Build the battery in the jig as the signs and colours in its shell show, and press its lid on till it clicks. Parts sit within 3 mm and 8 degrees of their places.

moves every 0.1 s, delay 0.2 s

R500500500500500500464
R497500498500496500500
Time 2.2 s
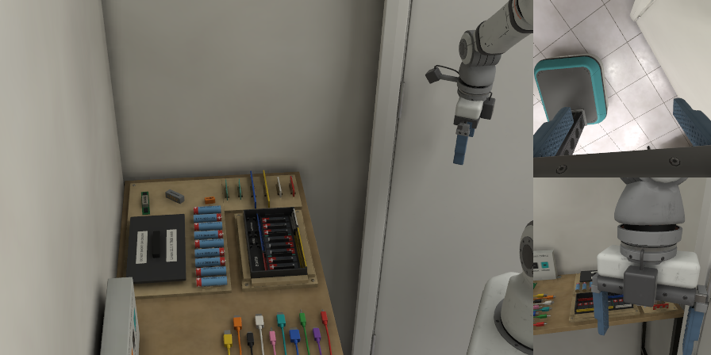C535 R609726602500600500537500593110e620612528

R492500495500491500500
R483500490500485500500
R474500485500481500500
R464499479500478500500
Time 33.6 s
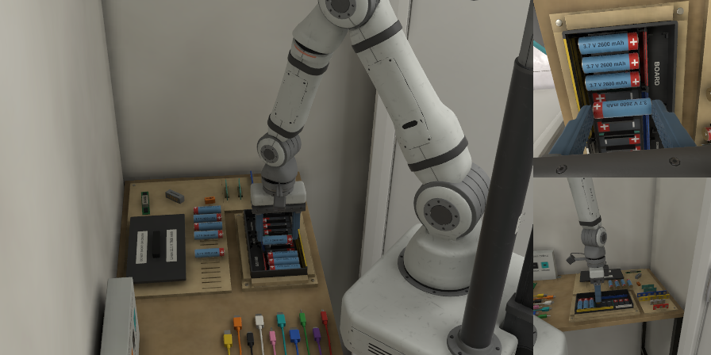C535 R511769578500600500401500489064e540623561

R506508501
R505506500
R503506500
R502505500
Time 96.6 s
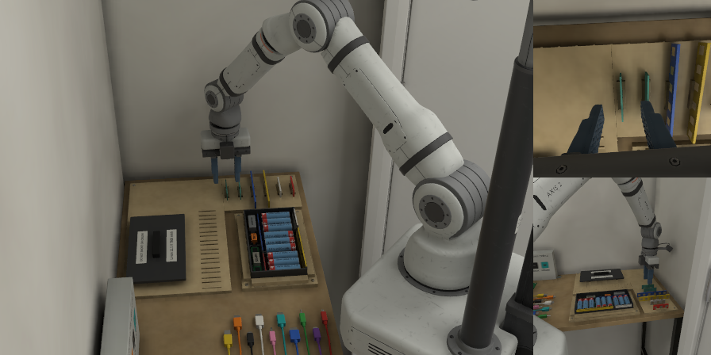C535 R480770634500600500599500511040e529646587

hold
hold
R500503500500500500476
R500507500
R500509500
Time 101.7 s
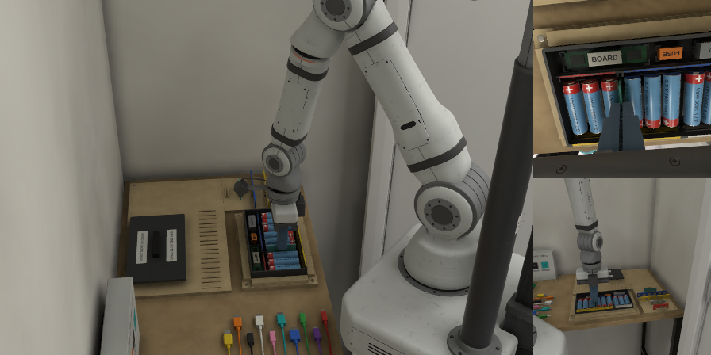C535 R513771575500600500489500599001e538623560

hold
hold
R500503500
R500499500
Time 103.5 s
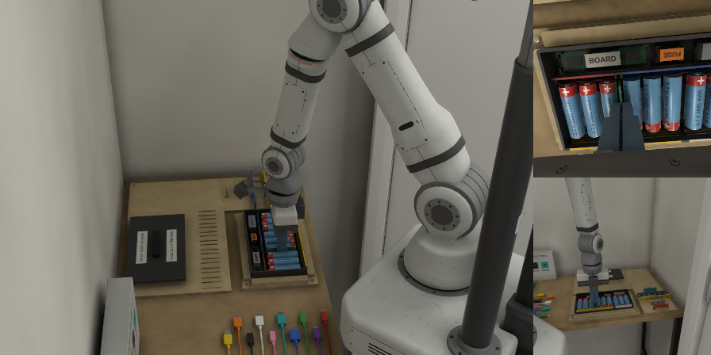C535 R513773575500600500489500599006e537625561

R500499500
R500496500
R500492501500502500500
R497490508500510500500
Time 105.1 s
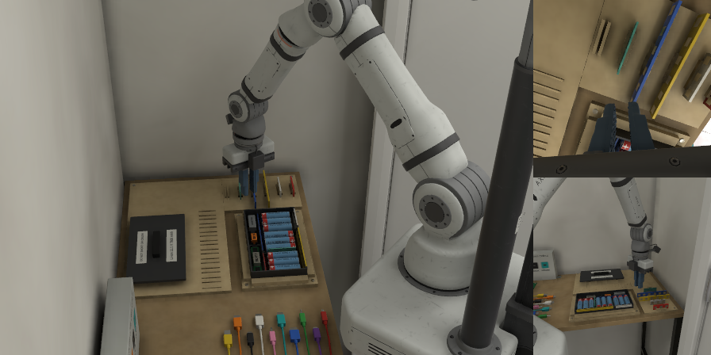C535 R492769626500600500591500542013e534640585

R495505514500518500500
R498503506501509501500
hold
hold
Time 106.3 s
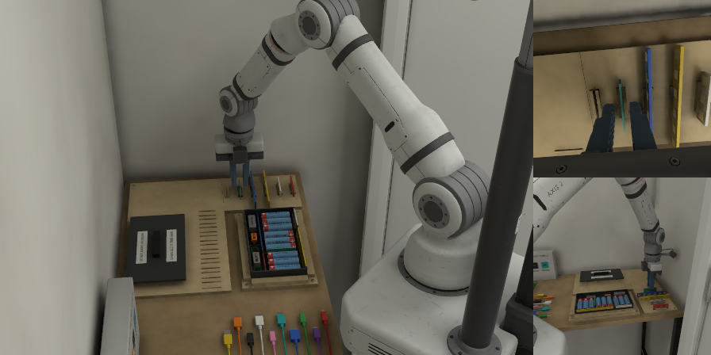C535 R488774635500600500599500511016e532647590

hold
hold
R500500500500500500484
hold
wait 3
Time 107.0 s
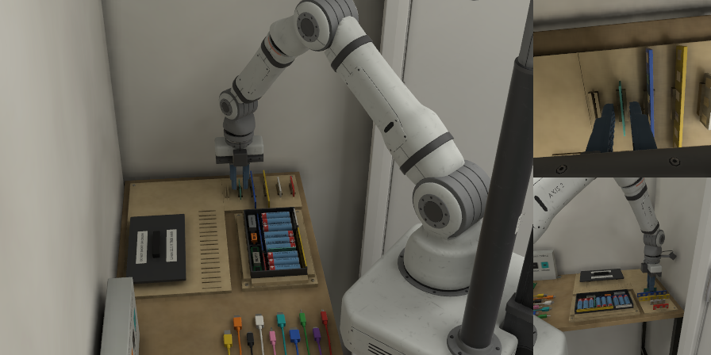C535 R488775635500600500599500511010e531647590

hold
R500497500
R500493500
R500488500
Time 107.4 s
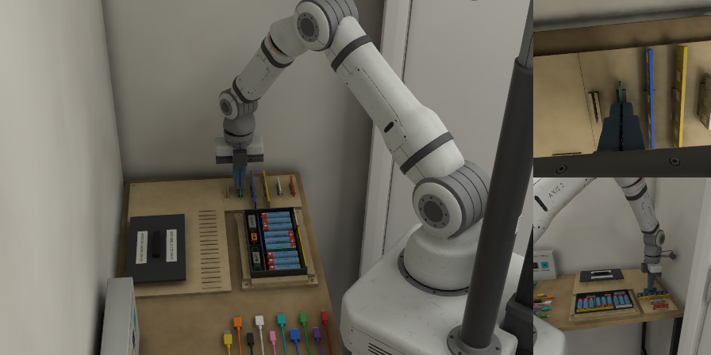C535 R488775635500600500599500511001e532647590

R501485499
R503483495500494500500
R507482487500483500500
R513485476500471500500
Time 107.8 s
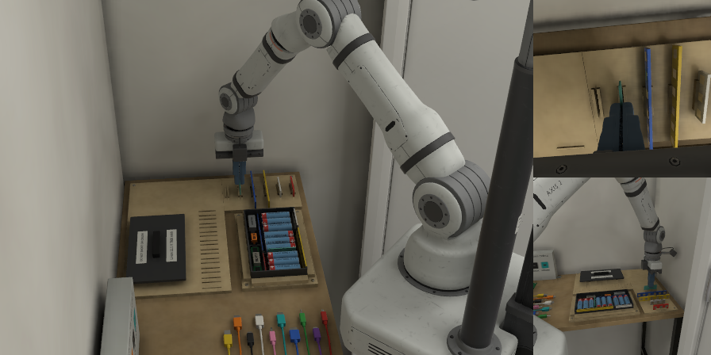C535 R488770635500600500599500512001e534643588

R519489464500462500500
R524493455500458499500
R527496450500457499500
R527499448500456500500
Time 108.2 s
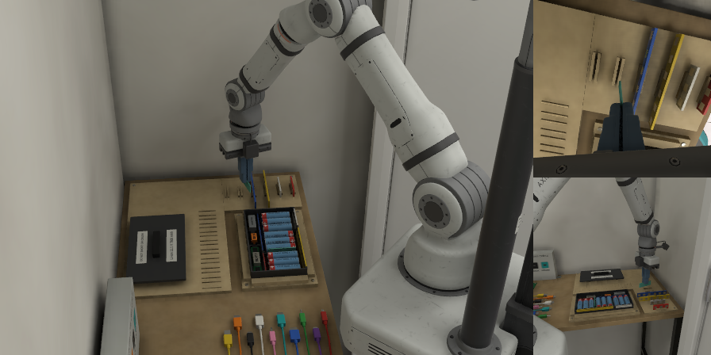C535 R495764624500600500585500553001e538633580

R527502449499456500500
R524504455499457500500
R520506463500460499500
R514507474500466499500
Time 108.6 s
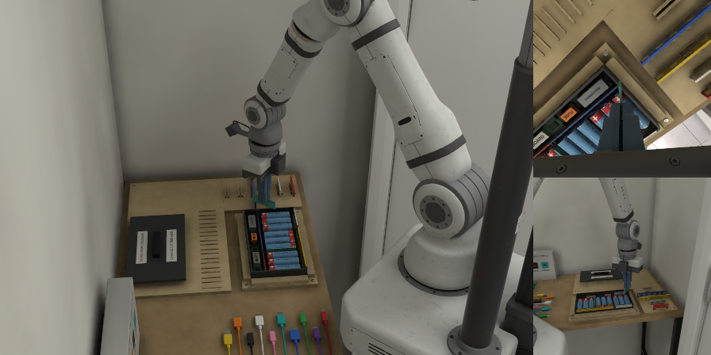C535 R506764602500600500536500593001e543625570

R508507485500474500500
R504506493499484500500
hold
R500501499500499500500
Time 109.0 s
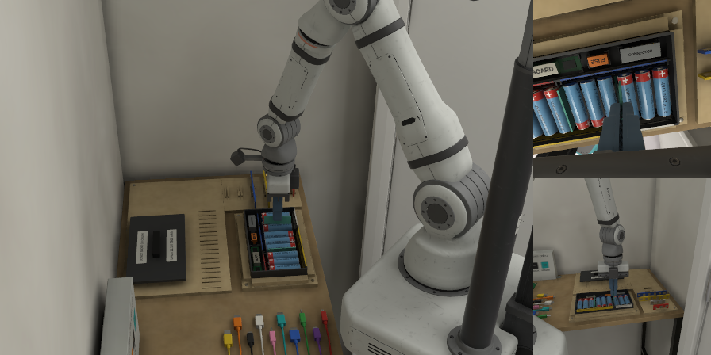C535 R511767593500600501492499600001e543624568

hold
hold
R500503500
R500507500
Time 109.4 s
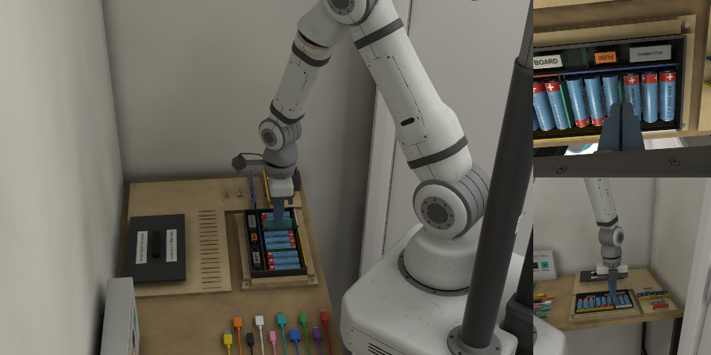C535 R512767592500600500489500599001e542624568

R500509500
R499508501
R500506500
R500505500
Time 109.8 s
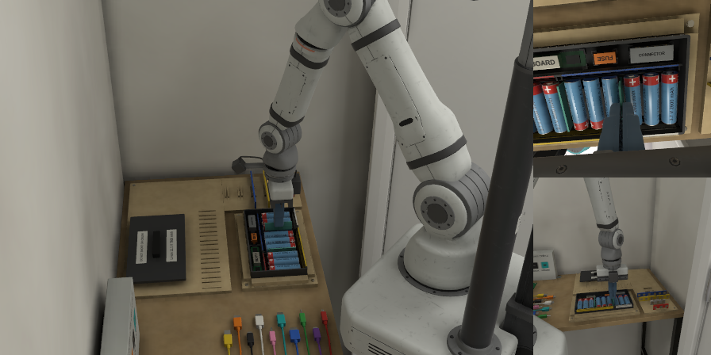C535 R512770592500600500489500599001e540626570

R500504500
R500503500
R500502500
hold
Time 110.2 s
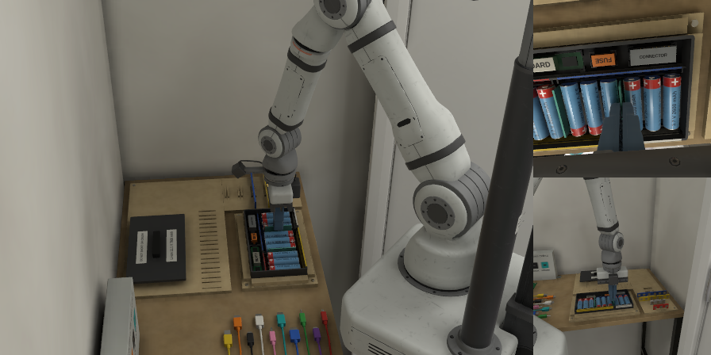C535 R511772593500600500490500599001e539627570

hold
hold
R500500500500500500512
hold
hold
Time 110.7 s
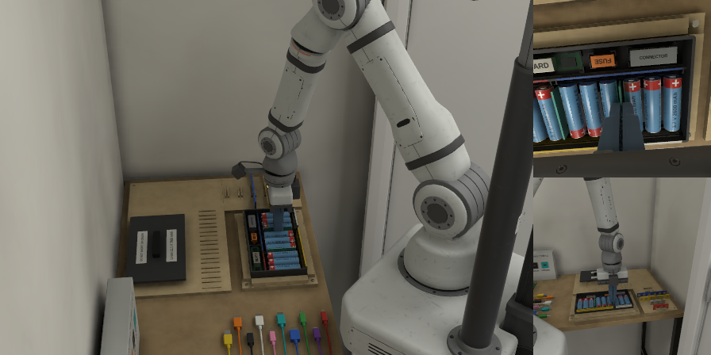C535 R511773593500600500490500599001e539627571

hold
hold
hold
R501498499
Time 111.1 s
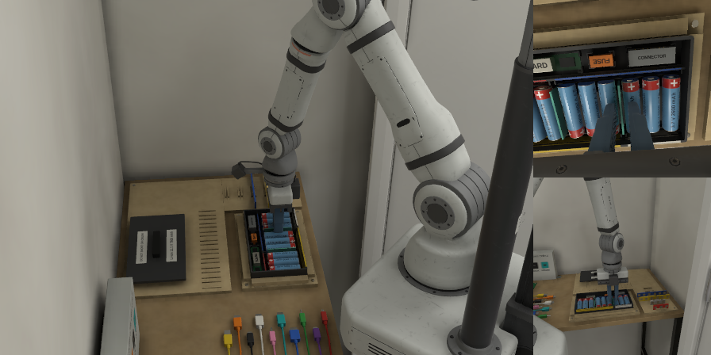C535 R511773593500600500489500599013e539627571

R501493499
R500490504500506500500
R500489512500517500500
R500491524500529500500
R501493535500538500500
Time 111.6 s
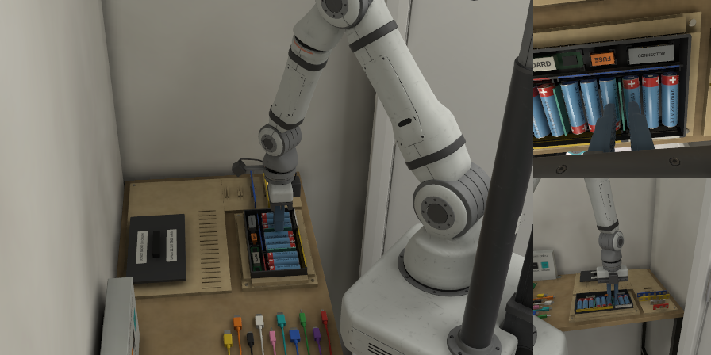C535 R511770594500600500496500600013e541626570

R502496545500542500500
R502498552500544500500
R501500555500544500500
R501501555500544500500
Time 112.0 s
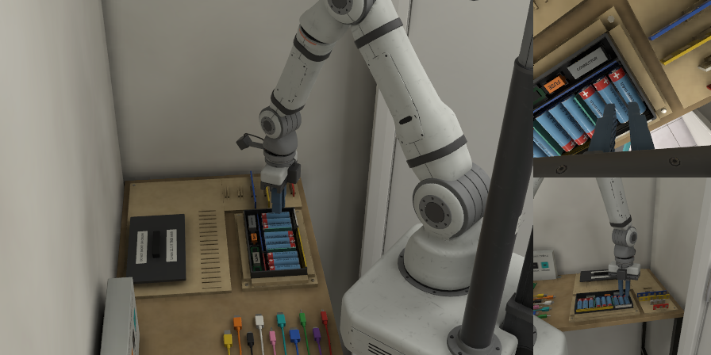C535 R512768609500600500549500587013e544628578

R502503549500542500500
R502505540500540500500
R501506528500534500500
R500505517501526500500
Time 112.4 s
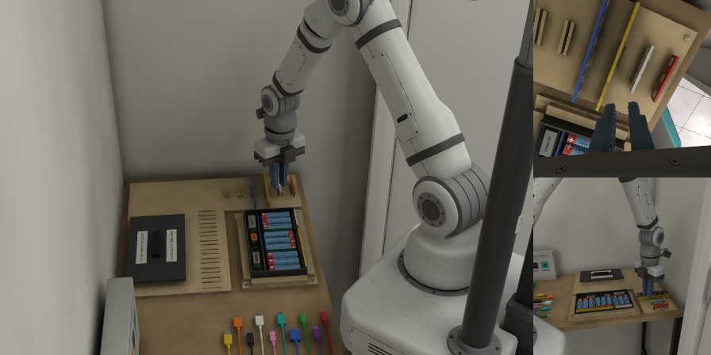C535 R512769631500600500591500542013e545635588

R500504508501516500500
R500502503
hold
R500500500500500500500
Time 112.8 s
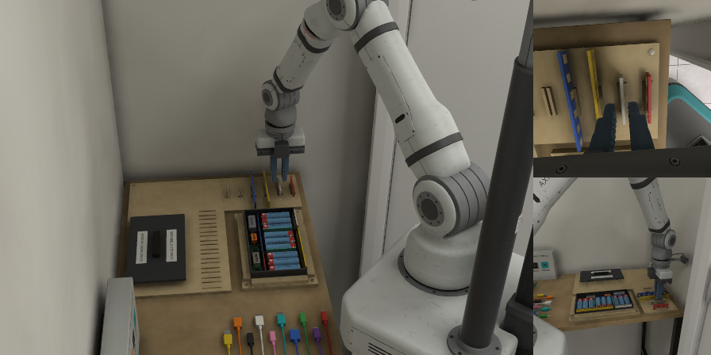C535 R512771637500600500599500510013e545638591

hold
R500502500500500500503
R501507500500499500500
R501510501
R500509501
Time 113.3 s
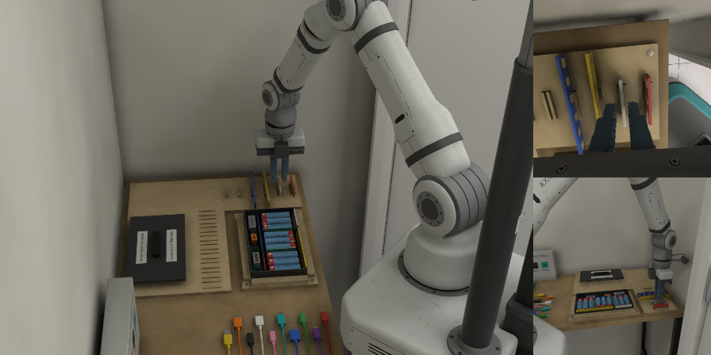C535 R512771638500600500599500510016e544638592

R500505500
R500502500
hold
R500500500
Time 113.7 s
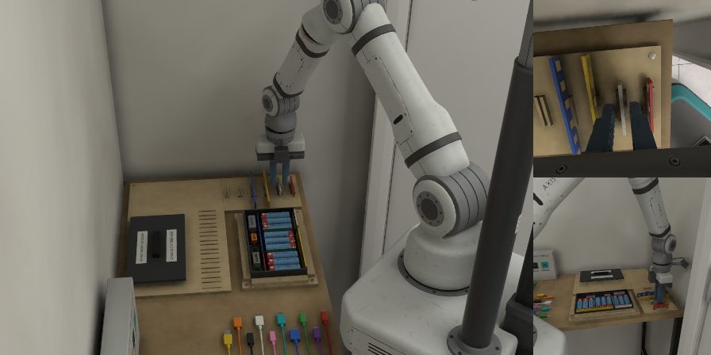C535 R512775638500600500599500511016e544640593

hold
R500499500500500500484
hold
R500500500
hold
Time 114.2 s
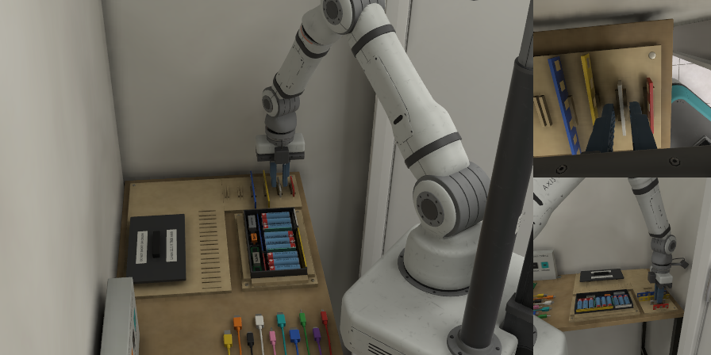C535 R512775638500600500599500511011e544640593

hold
hold
R500496500
R500490500
R501484495
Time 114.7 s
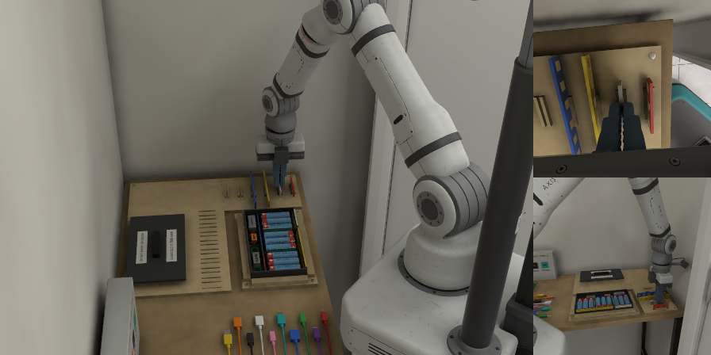C535 R512775638500600500599500511003e544640593

R503481487
R506483475
R508486461
R509490451
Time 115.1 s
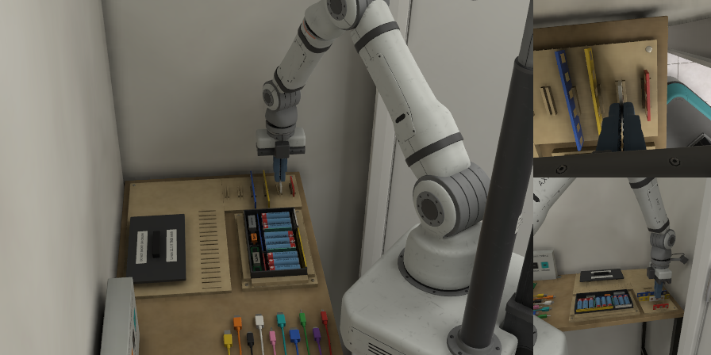C535 R513768634500600500599500511003e546634588

R511494445
R511499448
R509503457
R506506470
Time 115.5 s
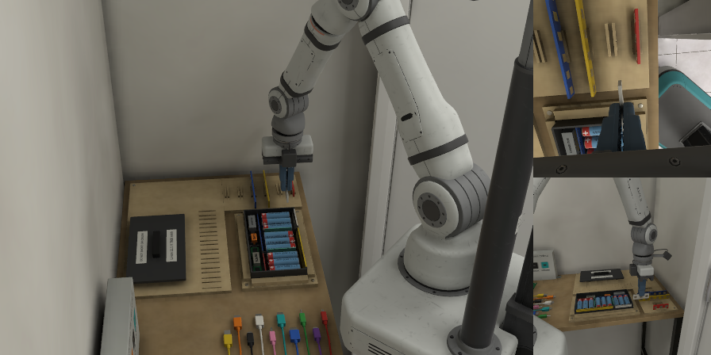C535 R517765614500600501599500511003e549625576

R503507483
R502506492
hold
R500501499
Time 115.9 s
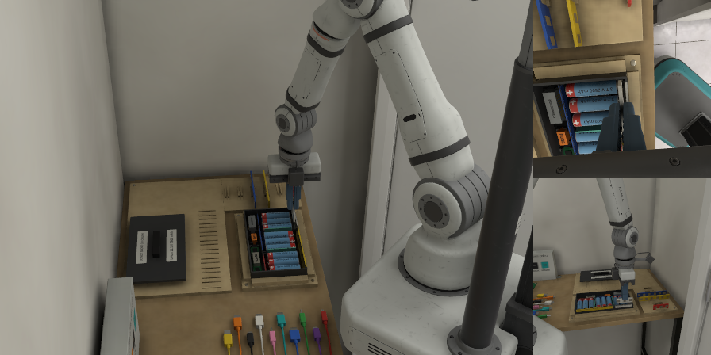C535 R520767603500600500599500511003e548624574

hold
hold
R499502500
R499505500
R499508500
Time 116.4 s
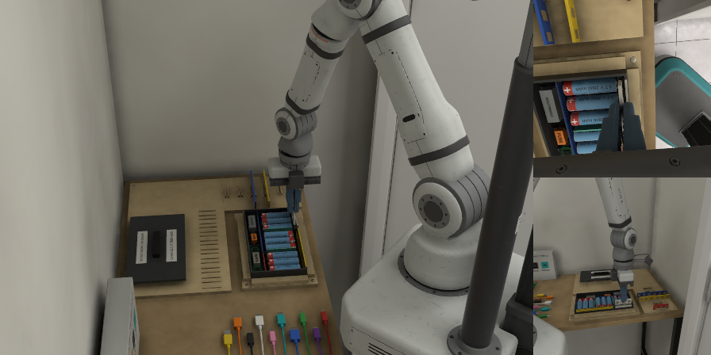C535 R520767602500600500599500511003e547624574

R500508500500501500500
R501506500
R502504500
R502503500
